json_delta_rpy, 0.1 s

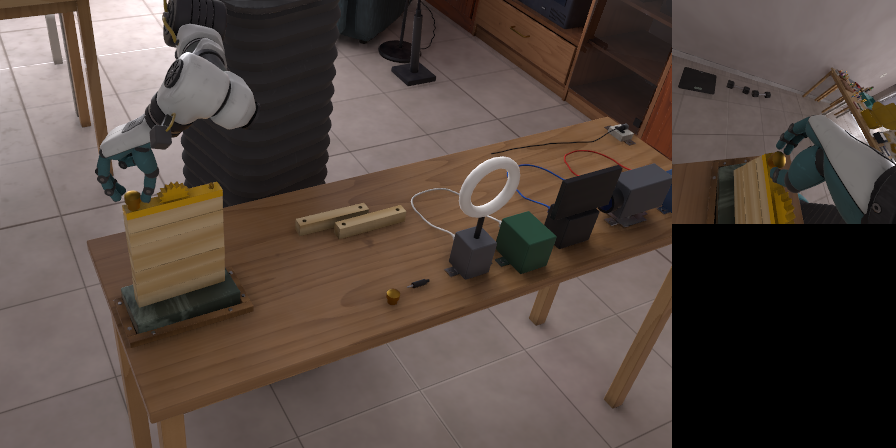R 449 -587 271, 0 0 -100, -74 -67 0, 27, tips 16 25 125, 24 68 125, 7 67 125, -10 42 56, -22 41 51. Base. Camera 1297 -975 968, -55 54 -63, 65 75 8

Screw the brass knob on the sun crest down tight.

{"arm": {"position": {"x": -0.5, "y": -0.2, "z": 0.0}, "rotation": {"roll": 0.0, "pitch": 0.0, "yaw": 7.7}, "grip": 0.30, "thumb": {"thumb_x": 0.0, "thumb_y": 0.5, "thumb_z": -1.0}}}
